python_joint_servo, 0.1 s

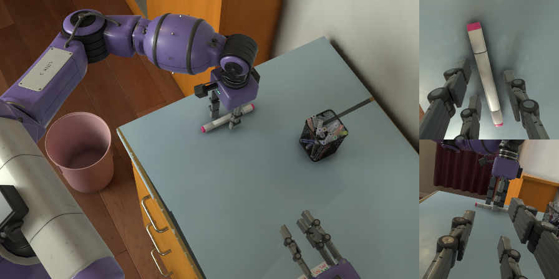R joints 87 81 -75 85 11 67 -119, 611 -145 879, 0 100 0, 100 0 0, 38. L joints 94 65 -48 93 80 -99 47, 650 199 805, -1 -1 -100, 0 -100 1, 38. Torso joints 281. Camera 238 -331 1949, 26 38 -89, 87 -49 5
right.servo_j([1.525, 1.419, -1.316, 1.479, 0.195, 1.176, -2.083])
right.gripper.move(0.038)
left.servo_j([1.639, 1.129, -0.831, 1.622, 1.403, -1.721, 0.816])
left.gripper.move(0.038)
torso.move(0.281)

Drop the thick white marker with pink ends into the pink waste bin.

right.servo_j([1.525, 1.419, -1.316, 1.478, 0.195, 1.176, -2.083])
left.servo_j([1.632, 1.128, -0.833, 1.624, 1.395, -1.712, 0.817])
